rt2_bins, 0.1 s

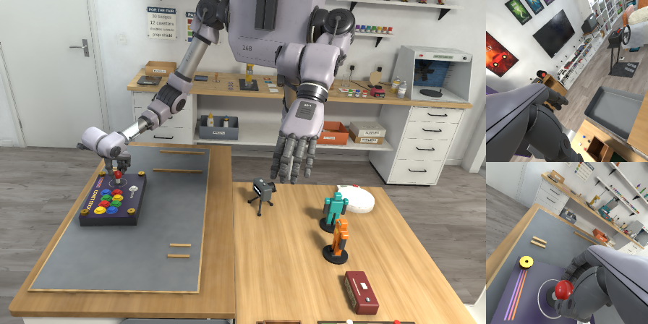R 332 -478 978, 0 0 -100, -100 -10 0, 31, tips 14 24 124, 22 69 125, 5 70 126, -11 41 60, -27 39 55. L 589 256 1362, 0 0 -100, -100 0 0, 96, tips 15 12 123, 26 -105 124, 5 -106 125, -16 -106 122, -40 -102 103. Base. Camera 1241 411 1723, -81 -32 -48, -40 91 7

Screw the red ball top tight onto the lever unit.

0 128 128 128 128 128 162 168 129 127 128 128 129 128 128 129 128 128 128 128 128 128 128 128 128 128 128 128 128 0 128 128 128 128 128 128 128 128 128 128 128 128 128 128 128 128 128 128
